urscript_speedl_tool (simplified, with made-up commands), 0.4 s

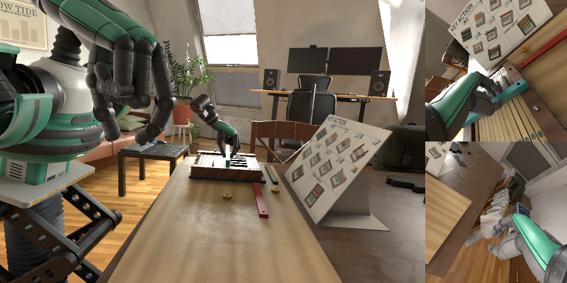R -85 50 291, 1 100 0, 99 -1 -15, 21, tips 15 29 125, 24 65 126, 7 65 126, -10 40 66, -21 39 60. L 73 259 1042, 6 100 5, -100 6 5, 9, tips 15 -36 124, 23 -59 125, 6 -59 125, -10 -42 56, -22 -42 51. Base. Camera 352, 1 20 98, 100 -5 0

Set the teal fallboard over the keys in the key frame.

right: speedl(in_tool([0.000, 0.000, 0.000, 0.00, 0.00, 0.00]), a=5)
right: rq_move(199)
right: set_thumb([0.000, 0.000, 0.000])
right: set_index([0.000, 0.000, 0.000])
right: set_middle([0.000, 0.000, 0.000])
right: set_ring([0.000, 0.000, 0.000])
right: set_little([0.000, 0.000, 0.000])
left: speedl(in_tool([-0.001, -0.003, -0.032, 0.00, 0.00, 0.00]), a=5)
left: rq_move(255)
left: set_thumb([0.000, 0.000, 0.000])
left: set_index([0.000, 0.000, 0.000])
left: set_middle([0.000, 0.000, 0.000])
left: set_ring([0.000, 0.000, 0.000])
left: set_little([0.000, 0.000, 0.000])
set_base([0.000, 0.000, 0.000])
